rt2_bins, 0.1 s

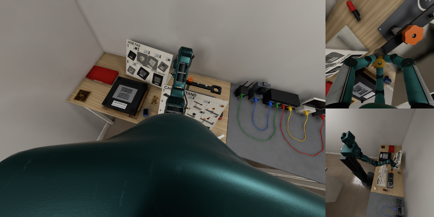R 642 -10 1072, 0 0 -100, -99 -17 0, 22, tips 0 -20 152, 17 10 152, -16 9 152. Base. Camera 89 11 1691, 40 7 -91, 17 -99 0

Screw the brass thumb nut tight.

0 128 128 128 128 128 143 216 128 126 128 130 129 129 126 129 129 128 128 128
